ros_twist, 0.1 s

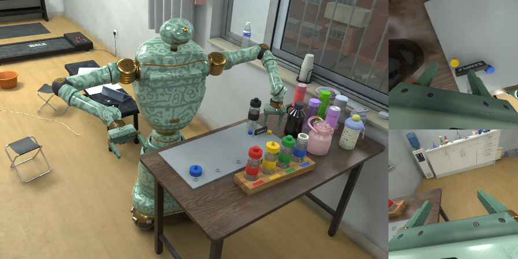R 558 -311 976, 92 25 -30, 26 -97 -1, 110. L 306 527 824, 0 0 -100, -29 -96 0, 72. Base. Camera 1729 -513 1840, -78 31 -54, 34 94 6

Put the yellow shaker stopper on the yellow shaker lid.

right_twist: {linear: {x: 0.000, y: 0.000, z: 0.000}, angular: {x: 0.00, y: 0.00, z: 0.00}}
right_gripper: {position: 0.110}
left_twist: {linear: {x: 0.013, y: -0.026, z: -0.076}, angular: {x: 0.00, y: 0.00, z: 0.00}}
left_gripper: {position: 0.040}
cmd_vel: {linear: {x: 0.000, y: 0.000}, angular: {z: 0.00}}
